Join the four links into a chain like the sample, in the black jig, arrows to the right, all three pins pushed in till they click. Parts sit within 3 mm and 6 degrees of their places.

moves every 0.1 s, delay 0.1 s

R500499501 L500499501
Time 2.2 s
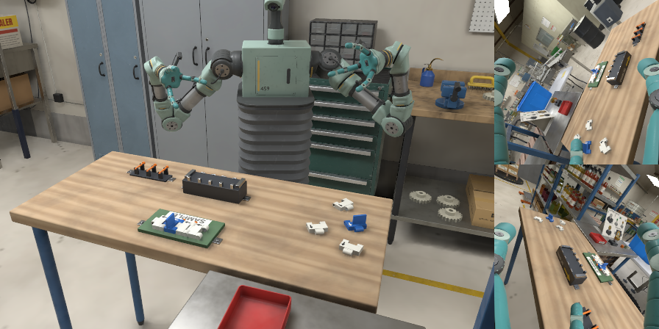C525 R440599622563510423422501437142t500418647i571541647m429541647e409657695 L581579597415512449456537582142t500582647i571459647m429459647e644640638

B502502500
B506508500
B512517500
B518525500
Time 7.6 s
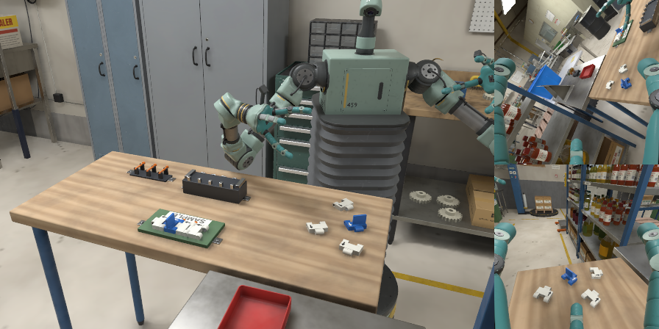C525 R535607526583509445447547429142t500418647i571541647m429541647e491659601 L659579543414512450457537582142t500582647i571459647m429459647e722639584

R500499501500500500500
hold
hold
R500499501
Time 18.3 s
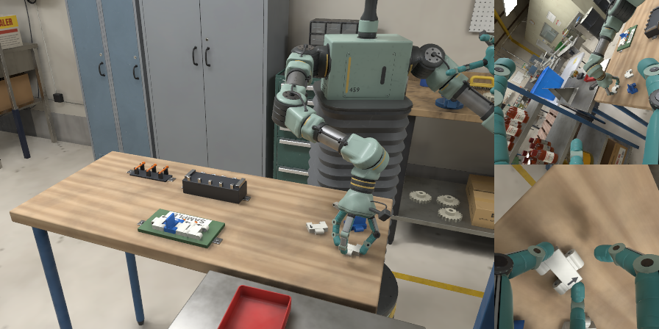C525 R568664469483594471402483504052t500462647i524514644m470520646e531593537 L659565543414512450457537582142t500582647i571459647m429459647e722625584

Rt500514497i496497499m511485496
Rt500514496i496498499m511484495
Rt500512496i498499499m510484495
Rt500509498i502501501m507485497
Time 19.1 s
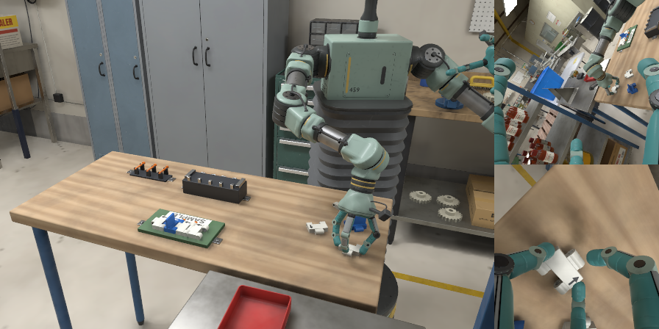C525 R568664469483594471402483504048t500463647i520511643m470520647e531593537 L659565543414512450457537582142t500582647i571459647m429459647e722625584

R499498502t500514496i493496497m514485494
R498495502t500515496m515485494
R496490504499501500500m515484494
R490483510499504500500
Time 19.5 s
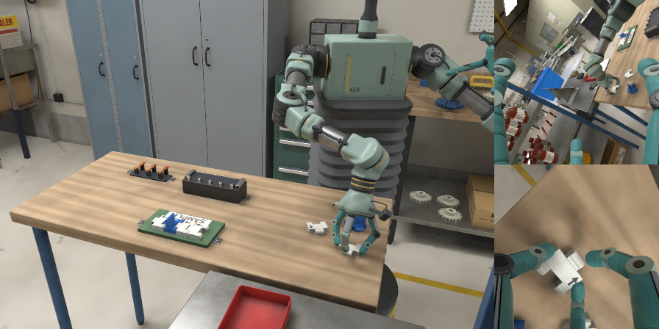C525 R568664469483594471402483504045t500463646i516510642m470520646e531593537 L659565543414512450457537582142t500582647i571459647m429459647e722625584

R482478518499508499500
R470475529499513497500e461489511
R460474539498518495500
R451476547498521493500m513482494
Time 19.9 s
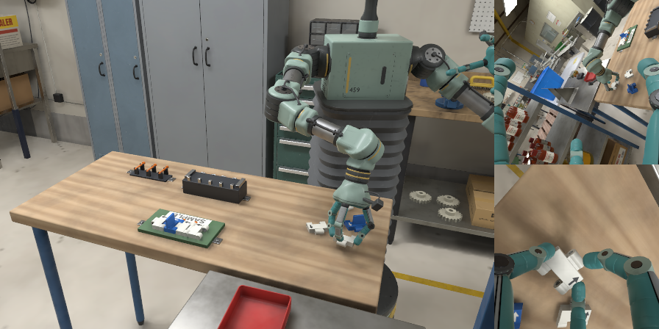C525 R563658473481594471402484512043t500463646i514509641m470520646e523589539 L659565543414511450457537582142t500582647i571459647m429459647e722625584

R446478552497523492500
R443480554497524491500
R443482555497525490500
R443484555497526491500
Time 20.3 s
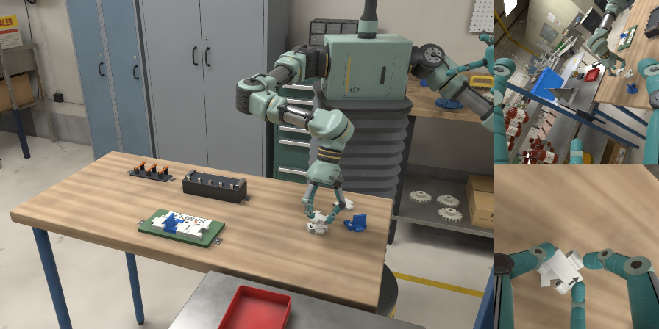C525 R546651488483595473407493536043t500463646i514509641m470520646e501586548 L659565543414512450457537582142t500582647i571459647m429459647e722625584

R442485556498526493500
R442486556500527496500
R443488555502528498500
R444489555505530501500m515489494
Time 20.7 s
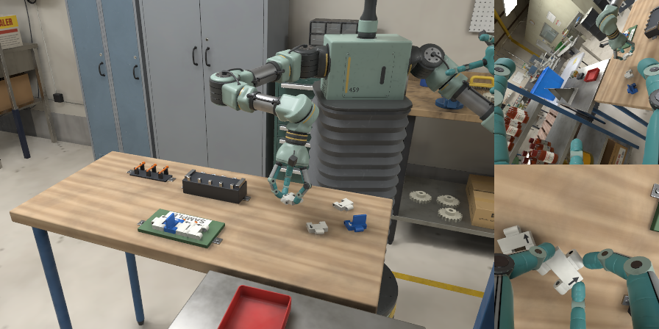C525 R526646506483595475421503562042t500464646i514509641m471519646e481585565 L659565543414512450457537582142t500582647i571459647m429459647e722625584

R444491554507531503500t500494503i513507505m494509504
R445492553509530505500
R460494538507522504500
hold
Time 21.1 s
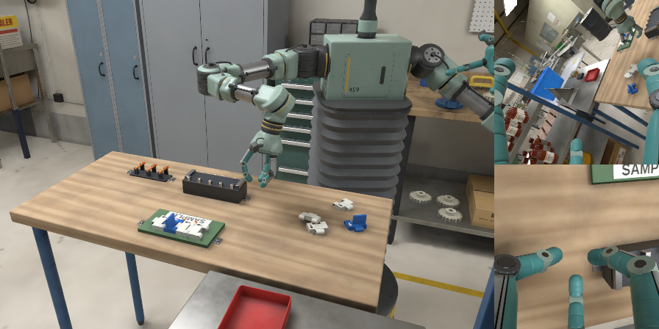C525 R504643525474596490450495586042t500470646i525514645m475514646e469581581 L659565543414512450457537582142t500582647i571459647m429459647e722625584

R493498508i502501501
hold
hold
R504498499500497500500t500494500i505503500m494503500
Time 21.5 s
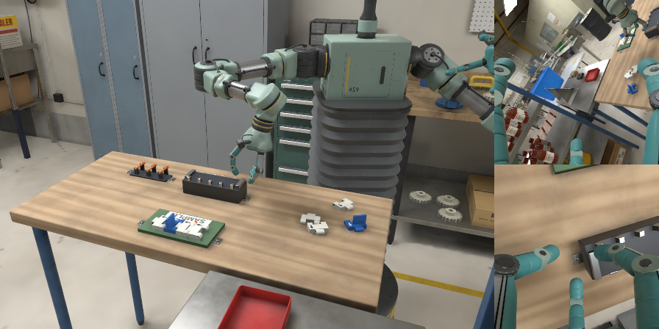C525 R501642528472596494456493589046t500469647i528516647m473515646e468581582 L659565543414512450457537582142t500582647i571459647m429459647e722625584

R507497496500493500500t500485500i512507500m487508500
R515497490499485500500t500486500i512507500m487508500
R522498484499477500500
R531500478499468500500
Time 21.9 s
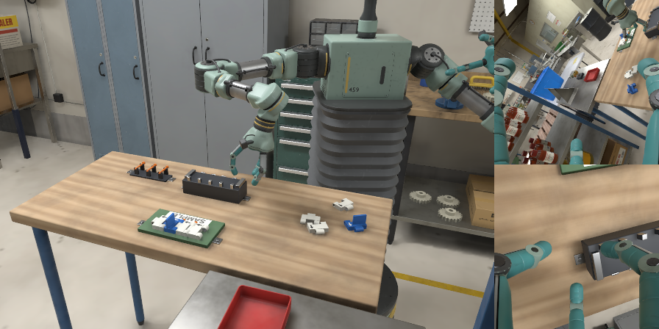C525 R503642526472596492450493586069t500457647i537521647m463521647e469581581 L659565543414512450457537582142t500582647i571459647m429459647e722625584

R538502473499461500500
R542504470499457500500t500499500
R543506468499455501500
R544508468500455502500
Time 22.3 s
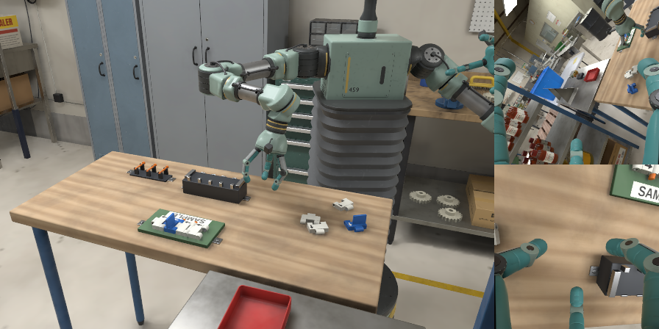C525 R514643518478596481420493560077t500454647i540523647m460524646e473581574 L659565543414512450457537582142t500582647i571459647m429459647e722625584

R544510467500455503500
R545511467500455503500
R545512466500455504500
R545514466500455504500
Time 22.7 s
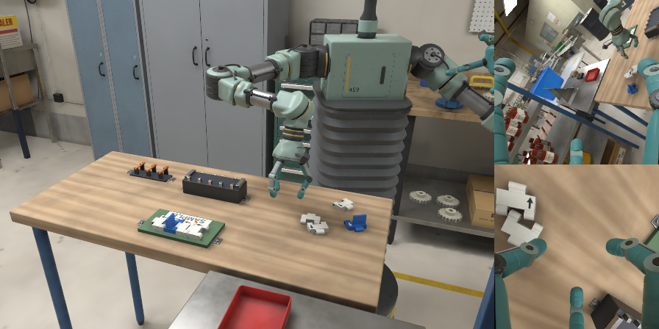C525 R529646507487595472401490512077t500453647i540523647m459524646e481582565 L659565543414512450457537582142t500582647i571459647m429459647e722625584

R544515467499455504500
R540517470499459503500
R534519475499465503500
R524520481499474502500
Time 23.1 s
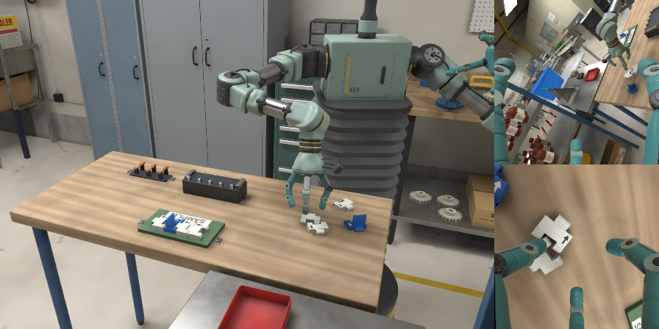C525 R545651496498595469408486463077t500453647i540523647m459524646e490584556 L659565543414512450457537582142t500582647i571459647m429459647e722625584

R516519488499482501500
R509515494499490500500
R504511498
hold
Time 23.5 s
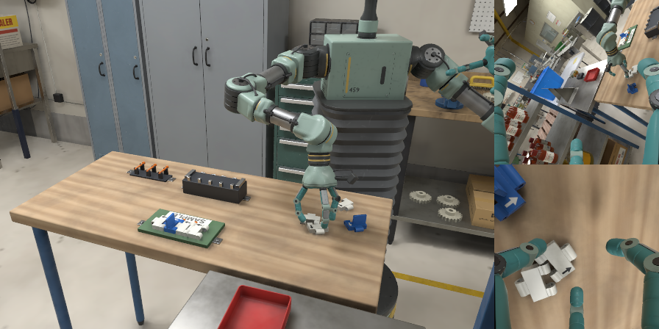C525 R552658491504595468420484442077t500453647i540523647m459524646e495588552 L659565543414512450457537582142t500582647i571459647m429459647e722625584

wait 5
R500498501
hold
hold
R501503501t500502500i497498500m503498500
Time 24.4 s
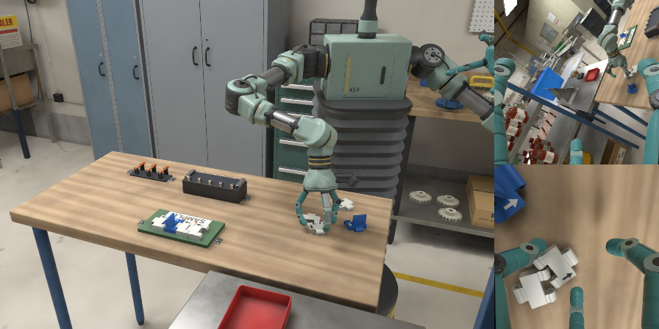C525 R553660491504595468421484441077t500453647i540523647m459524646e495589552 L659565543414512450457537582142t500582647i571459647m429459647e722625584

R501507501t500506499i492496499m508495499
R500509502t500501500i498499500m502499500
R500509502t500506499i493496499m506496499
R499506502t500502501i500500501m500500501
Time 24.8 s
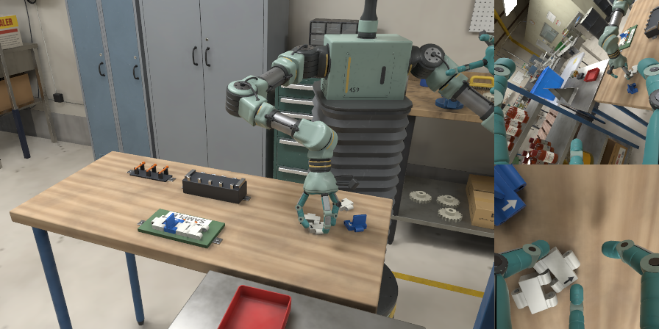C525 R553662491504595468421484441067t500457646i535520646m464521646e496591552 L659565543414512450457537582142t500582647i571459647m429459647e722625584

R499504501t500504500i495497500m505497500
R499501501t500500501i502501501m499501501
Ri502501500
Rm498501500
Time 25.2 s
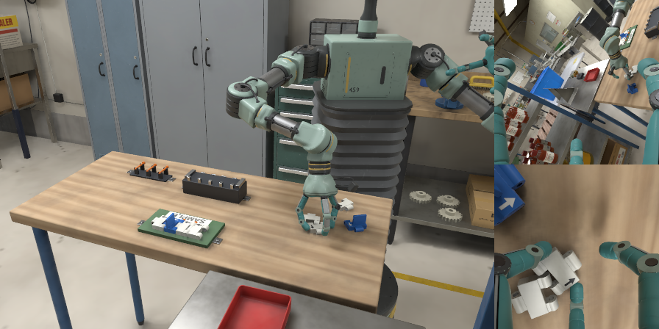C525 R553664491504595468421484441064t500459647i534520647m466520647e496591552 L659565543414512450457537582142t500582647i571459647m429459647e722625584

Rt500503499i495497499m504498499
Rt500509498i488493497m511493497
Rt500503499i497498499m503498499
Rt500507499i494497499m507495499
Rt500512497i491495497m512490496
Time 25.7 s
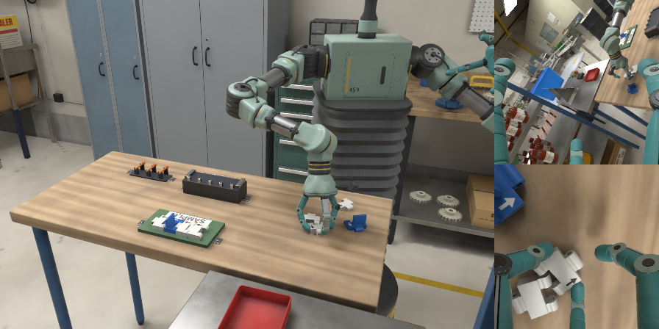C525 R553664491504595468421484441055t500461646i527516645m469520646e496591552 L659565543414512450457537582142t500582647i571459647m429459647e722625584

Rt500514496i489493496m514489495
Rt500515496i489494496m515486494
Rt500515497i494496498m514484495
Rm513483495
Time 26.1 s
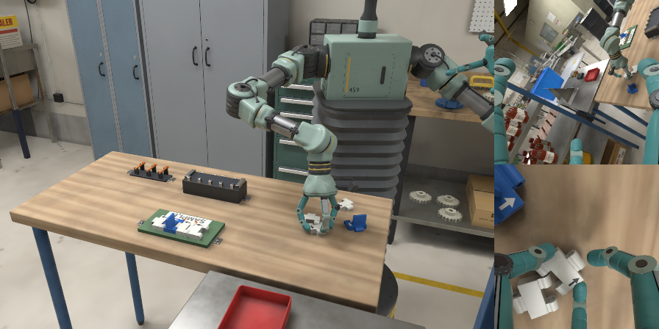C525 R553664491504595468421484441045t500464646i518510642m472522645e496591552 L659565543414512450457537582142t500582647i571459647m429459647e722625584

hold
Rt500513496i502501501m510483495
Rt500510498i505503503m507484497
Rm506485497
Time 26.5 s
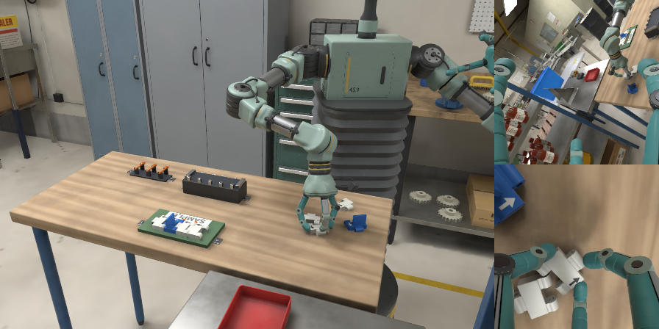C525 R553664491504595468421484441043t500464646i515508641m472522646e496591552 L659565543414512450457537582142t500582647i571459647m429459647e722625584

R500496501t500513496i499500500m511482495
R500493501t500515496i496498498m513482494
R500489501
R500486501
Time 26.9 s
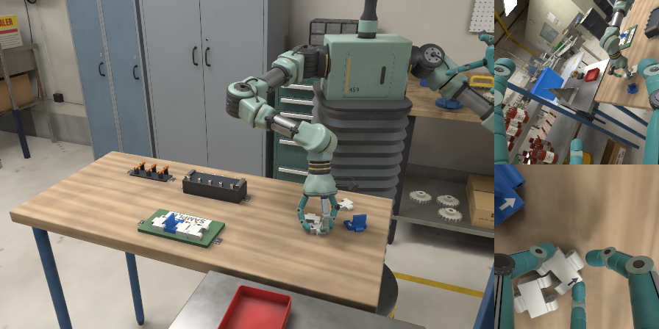C525 R553663491504595468421484441045t500464647i517510642m470521646e496591552 L659565543414512450457537582142t500582647i571459647m429459647e722625584

R500484502
R500484502
R499488501
hold
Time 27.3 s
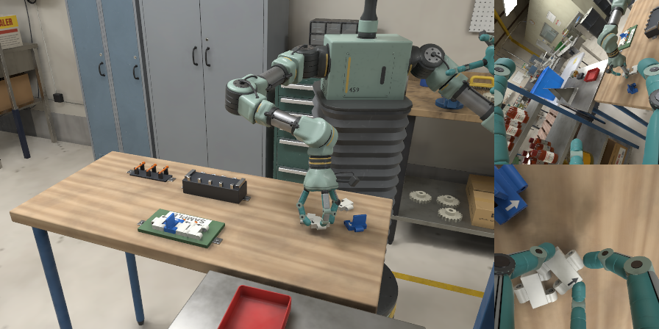C525 R553658491505595468421484441043t500464647i515509641m470521646e495588552 L659565543414512450457537582142t500582647i571459647m429459647e722625584

hold
hold
R496496505500504500500
R490493510500509500500m512481493
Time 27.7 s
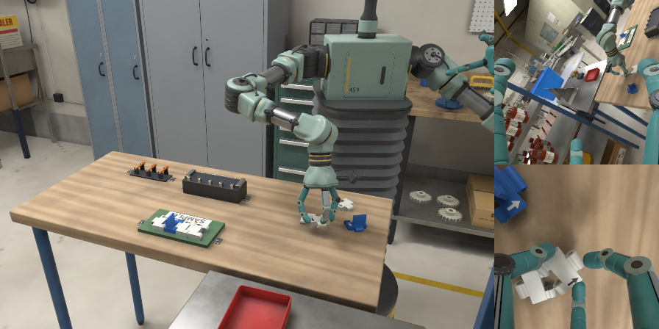C525 R553657491504595468421484441043t500464647i515509641m470521646e495588552 L659565543414512450457537582142t500582647i571459647m429459647e722625584

R480488518500518499500
R470485526500527498500
R459482535500536497500
R451480542501543496500
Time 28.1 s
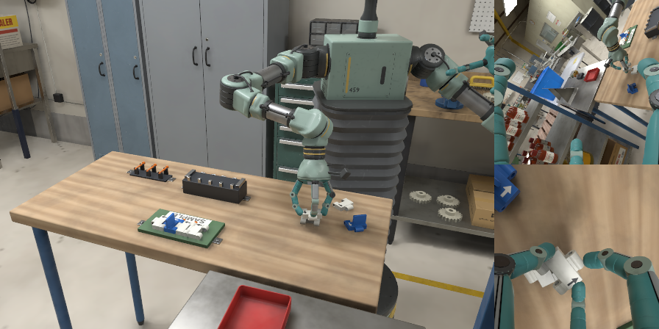C525 R546654496499595468410485459043t500464647i515509641m470520646e491586555 L659565543414512450457537582142t500582647i571459647m429459647e722625584

R445481546501547494500
R443482548500549493500
R442484548500550493500
R443485548500550494500
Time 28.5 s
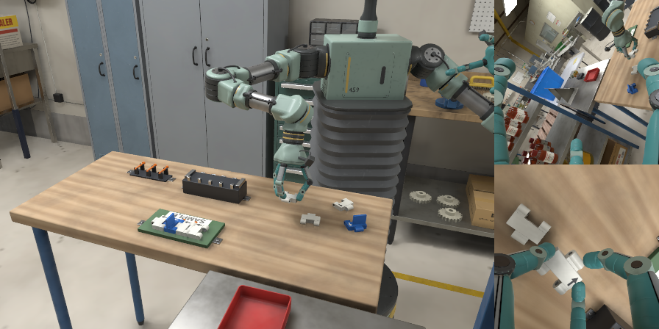C525 R527648510489595472401492511044t500464647i515509641m470520646e479583567 L659565543414512450457537582142t500582647i571459647m429459647e722625584

R444487547501550496500
R445488546502550498500m511481494
R447490544504550500500
R448491543505550502500
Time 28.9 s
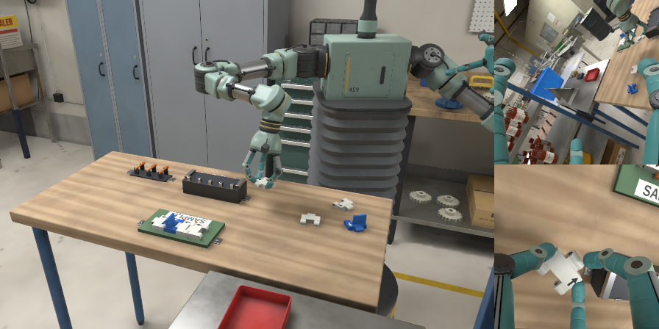C525 R507644525480596482422496563044t500464647i515509641m470520646e469582582 L659565543414512450457537582142t500582647i571459647m429459647e722625584

R450495541507548503500
R453498539507545503500
R460502533506538502500
R469504526504529501500
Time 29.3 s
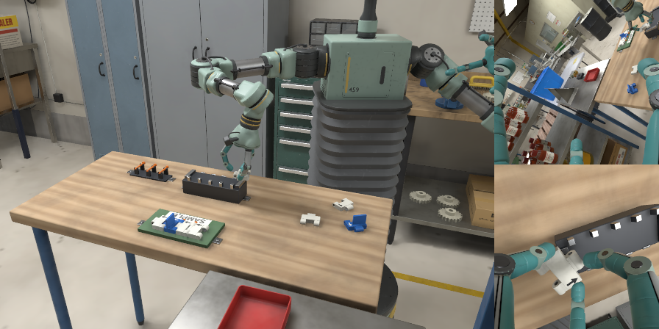C525 R490643538473596501466489593044t500464647i515509641m469520646e464580592 L659565543414512450457537582142t500582647i571459647m429459647e722625584

R480506517502519501500
R489506510
hold
R499501502500502500500
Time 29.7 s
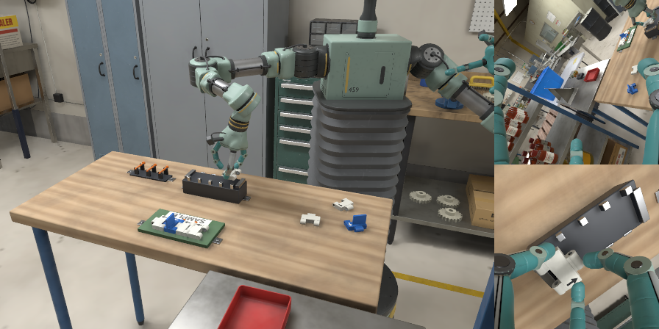C525 R483645543473596510487486598044t500464647i515509641m469520646e462581597 L659565543414512450457537582142t500582647i571459647m429459647e722625584

hold
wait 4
R501499501
R502499501
hold
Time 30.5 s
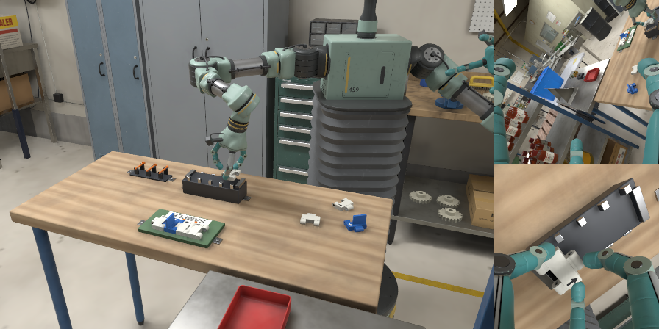C525 R483646543474596510488486598044t500464647i515509641m469520646e462581597 L659565543414512450457537582142t500582647i571459647m429459647e722625584

hold
hold
hold
R500500502501499501500
R501501503
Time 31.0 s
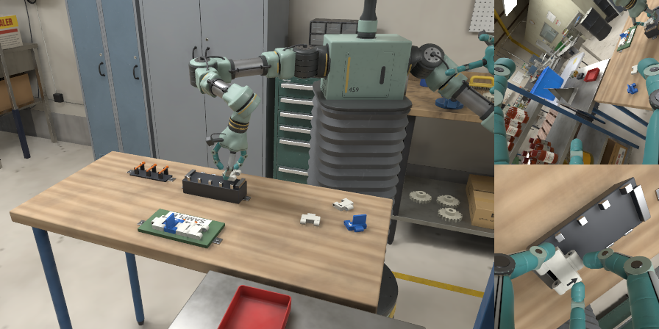C525 R483646543474596510488486598044t500464647i515509641m469520646e462581597 L659565543414512450457537582142t500582647i571459647m429459647e722625584

R501503503
R501504502
R500504501500499500500
R500505501
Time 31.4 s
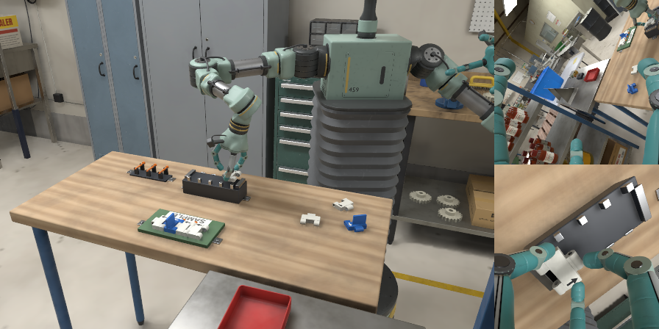C525 R483647544473596511487485598044t500464647i515509641m469520646e462581597 L659565543414512450457537582142t500582647i571459647m429459647e722625584

R500505501
R500506501
R501506501
R501506500
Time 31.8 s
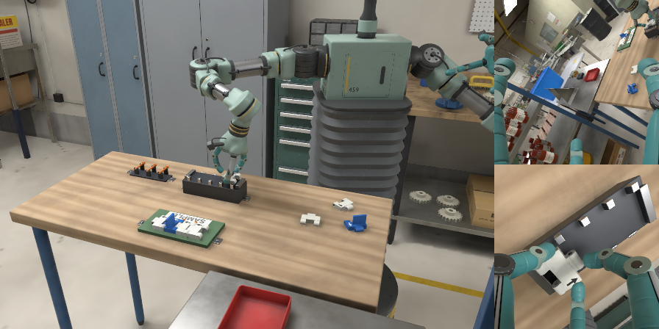C525 R483649544473596511486485598044t500464647i515509641m469520646e462582597 L659565543414512450457537582142t500582647i571459647m429459647e722625584

R501504500
R501503500500501500500
R501501501
hold
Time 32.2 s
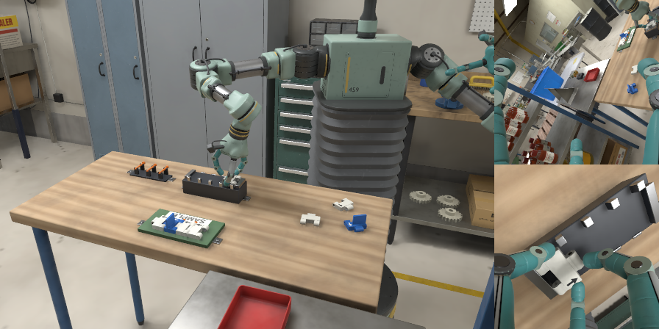C525 R483651543473596511487485598044t500464647i515509641m469520646e462583596 L659565543414512450457537582142t500582647i571459647m429459647e722625584

R500499502
hold
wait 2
Rt500511497m511489497
Rt500504499m503495499
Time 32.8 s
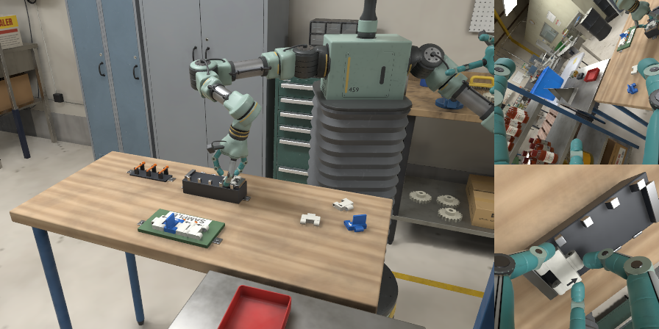C525 R483651544473596511487485598044t500464647i515509641m469520646e462583596 L659565543414512450457537582142t500582647i571459647m429459647e722625584

Rt500499500i501500500m499500500
Rt500498500i502501500m498500500
Rt500497500i503502501m497501500
Rt500496500i504503501m497501500
Rt500493500i516509504m493502500
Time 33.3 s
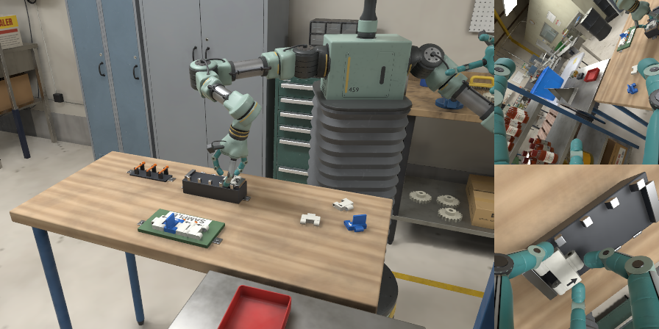C525 R483651544473596511487485598048t500461647i516509641m467522647e462583596 L659565543414512450457537582142t500582647i571459647m429459647e722625584

Rt500496500i517510504m495501500
Rt500499500i515508503m498499500
Ri509505502
hold
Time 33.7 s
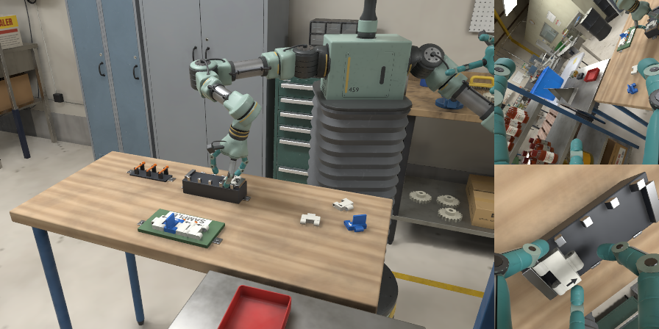C525 R483651544473596511487485598067t500456647i532519646m462523647e462583596 L659565543414512450457537582142t500582647i571459647m429459647e722625584

hold
R501494501t500496500i505503500m497502500
R503489500500499500500
R509484499499494500500t500497500
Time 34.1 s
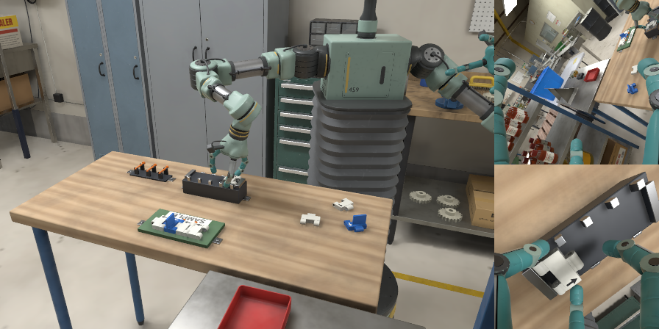C525 R483651544473596511487485598071t500456647i537521647m462522647e462583596 L659565543414512450457537582142t500582647i571459647m429459647e722625584

R516481497499487500500
R528482495498477499500
R539485492497469499500
R550490490496461498500
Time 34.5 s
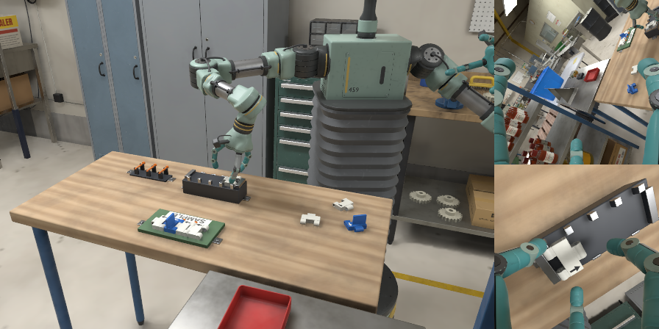C525 R488646543472596506475486596077t500453647i541523647m460523647e463581595 L659565543414512450457537582142t500582647i571459647m429459647e722625584

R556494488495456497500
R559498488496453497500
R560500488496452497500
R560502487498451497500
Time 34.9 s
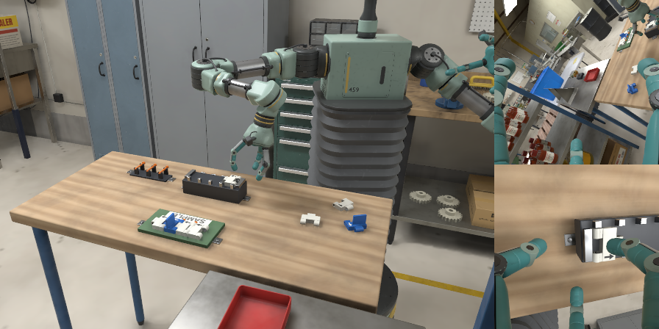C525 R508644538477596487429492570077t500453647i541523647m460524647e466582587 L659565543414512450457537582142t500582647i571459647m429459647e722625584

R561503487499451498500
R562504486500451500500
R563505486500452502500
R563506485500452504500e531500452
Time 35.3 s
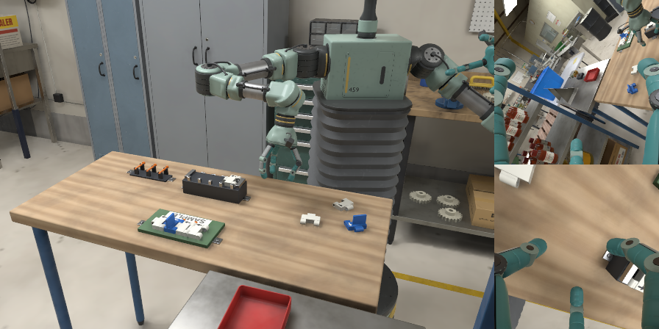C525 R528645534488596476402493521077t500453647i541523647m460524647e473583575 L659565543414512450457537582142t500582647i571459647m429459647e722625584

R563507485500452505500
R563508485499451504500
R563508485499451504500
R562510486498451502500
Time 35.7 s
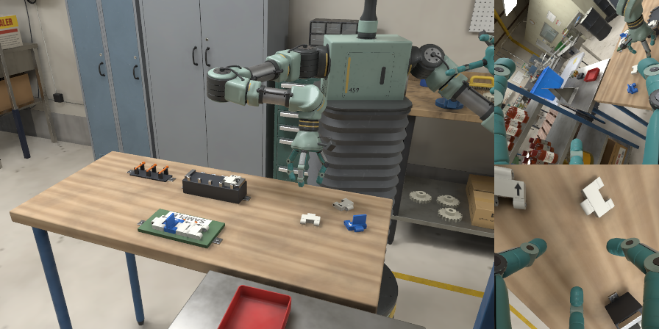C525 R547648530496596473404488473077t500453647i541523647m460524647e482583564 L659565543414512450457537582142t500582647i571459647m429459647e722625583

R561512486498452502500
R555515487499456500500
R548516488499462500500
R536518491499471499500
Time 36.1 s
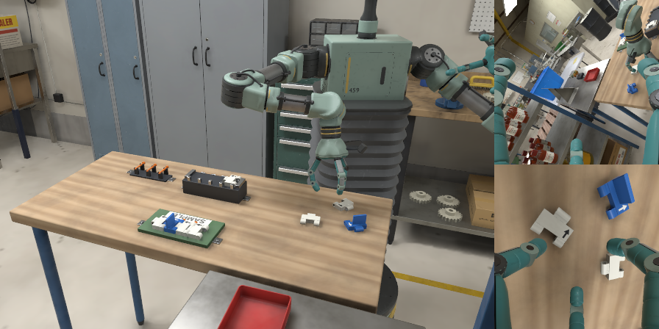C525 R570653525510596473437485424077t500453647i541523647m460524647e496585551 L659565543414512450457537582142t500582647i571459647m429459647e722625583

R525517494499479499500
R514515498
R506511500
hold
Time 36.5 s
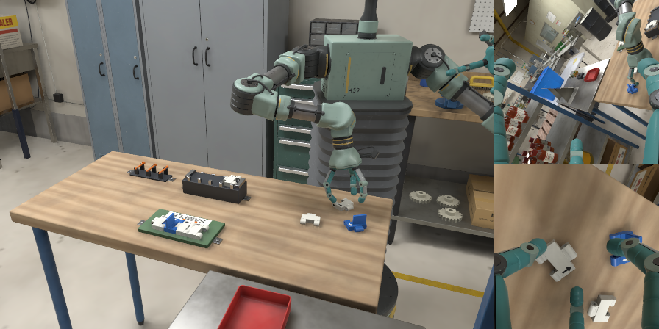C525 R578658523516596476455485412077t500453647i541523647m460524647e500588549 L659565543414512450457537582142t500582647i571459647m429459647e722625583

R500503501500499500500
hold
hold
R499499501
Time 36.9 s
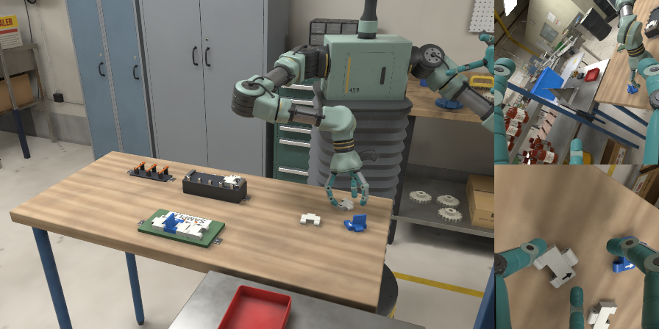C525 R579660523517596476457485411077t500453647i541523647m460524647e501589548 L659565543414512450457537582142t500582647i571459647m429459647e722625583

hold
hold
hold
R498498501
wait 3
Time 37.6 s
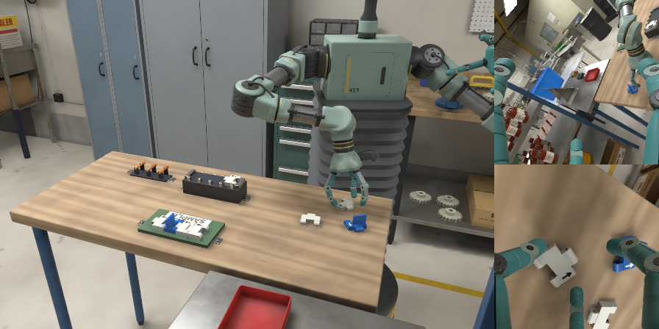C525 R579660523517596476457485411077t500453647i541523647m460524647e501589549 L659565543414512450457537582142t500582647i571459647m429459647e722625583

R499503502t500501500i499500500
R499507502t500504499i495497499m505497499
R499510503t500504500i497498500m503498500
R499509502t500504500i496498500m504497500
R499506502t500508499i491495499m509494499
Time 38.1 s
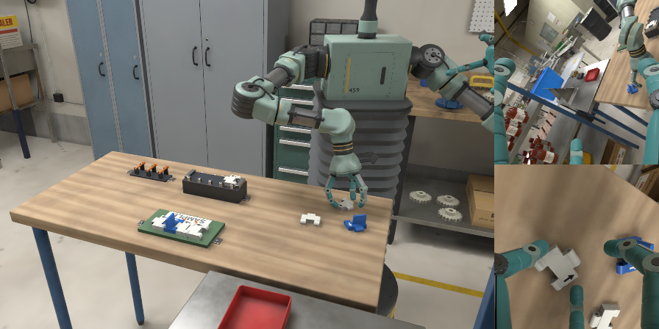C525 R578662523517596476457485411070t500457647i537522646m463522646e501590549 L659565543414512450457537582142t500582647i571459647m429459647e722625583

R499503501t500502500i498499500m503499500
R500501501m500501500
Rm497501501
Rt500503500i496498500m504497500
